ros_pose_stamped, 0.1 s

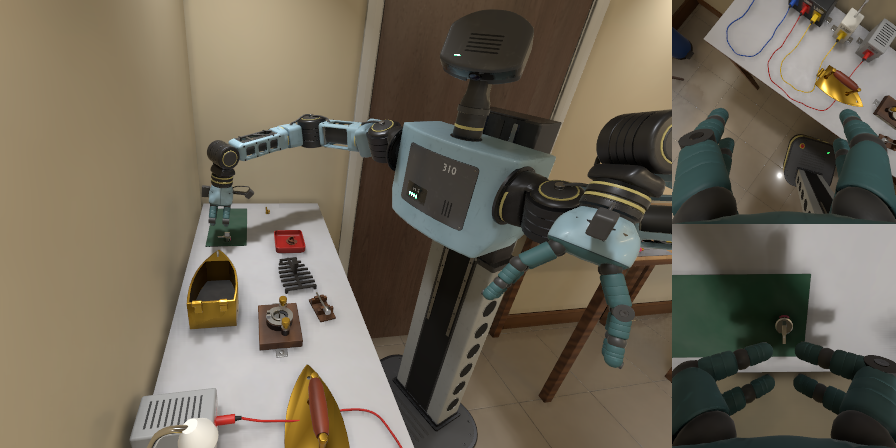R 477 -460 56, 9 -3 -100, 34 94 0, 18, tips 18 -17 109, 19 17 109, -19 17 109, -19 -17 109. L 316 375 318, 42 8 -90, 27 -96 3, 112, tips 19 66 131, 19 -66 131, -19 -66 131, -19 66 131. Base. Camera 720 496 583, -51 -73 -46, -84 53 10
right_pose: {position: {x: 0.4768, y: -0.4601, z: 0.0555}, orientation: {x: 0.172, y: 0.984, z: -0.007, w: 0.048}}
right_gripper: {position: 0.0181}
right_thumb: {thumb_x: 0.0185, thumb_y: -0.0171, thumb_z: 0.1088}
right_index: {index_x: 0.0186, index_y: 0.0172, index_z: 0.1090}
right_middle: {middle_x: -0.0186, middle_y: 0.0168, middle_z: 0.1092}
right_ring: {ring_x: -0.0186, ring_y: -0.0170, ring_z: 0.1091}
left_pose: {position: {x: 0.3158, y: 0.3749, z: 0.3179}, orientation: {x: -0.966, y: -0.134, z: -0.222, w: 0.013}}
left_gripper: {position: 0.1117}
left_thumb: {thumb_x: 0.0186, thumb_y: 0.0661, thumb_z: 0.1310}
left_index: {index_x: 0.0186, index_y: -0.0661, index_z: 0.1310}
left_middle: {middle_x: -0.0186, middle_y: -0.0661, middle_z: 0.1310}
left_ring: {ring_x: -0.0186, ring_y: 0.0661, ring_z: 0.1310}
base: {forward: 0.0000, left: 0.0000, turn_left: 0.000}

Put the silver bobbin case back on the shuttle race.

right_pose: {position: {x: 0.4771, y: -0.4594, z: 0.0535}, orientation: {x: 0.172, y: 0.984, z: -0.007, w: 0.048}}
right_gripper: {position: 0.0179}
right_thumb: {thumb_x: 0.0184, thumb_y: -0.0176, thumb_z: 0.1089}
right_index: {index_x: 0.0186, index_y: 0.0171, index_z: 0.1085}
right_middle: {middle_x: -0.0186, middle_y: 0.0176, middle_z: 0.1087}
right_ring: {ring_x: -0.0186, ring_y: -0.0169, ring_z: 0.1087}
left_pose: {position: {x: 0.3158, y: 0.3751, z: 0.3178}, orientation: {x: -0.966, y: -0.135, z: -0.221, w: 0.013}}
base: {forward: 0.0001, left: 0.0001, turn_left: 0.000}
